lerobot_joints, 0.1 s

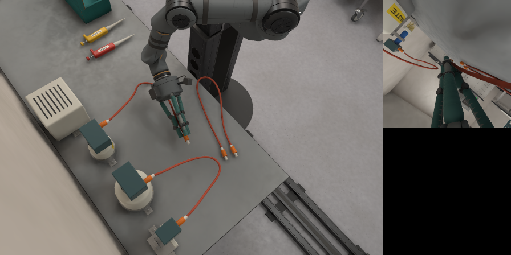R joints 35 94 85 81 -92 -90 129, 214 -454 70, 90 -24 -36, -35 8 -93, 18. Torso joints 805. Base. Camera 533 -759 1064, -29 31 -91, 63 77 6
{"j1.pos": 35.1, "j2.pos": 94.4, "j3.pos": 84.9, "j4.pos": 80.9, "j5.pos": -92.4, "j6.pos": -89.9, "j7.pos": 129.1, "grip.pos": 14, "t1.pos": 804.5, "forward.pos": 0.0, "left.pos": 0.0, "turn_left.pos": 0.0}

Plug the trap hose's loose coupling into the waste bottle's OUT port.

{"j1.pos": 29.0, "j2.pos": 101.3, "j3.pos": 80.9, "j4.pos": 89.3, "j5.pos": -84.7, "j6.pos": -86.2, "j7.pos": 124.2, "grip.pos": 0, "t1.pos": 804.6, "forward.pos": 0.0, "left.pos": 0.0, "turn_left.pos": 0.0}
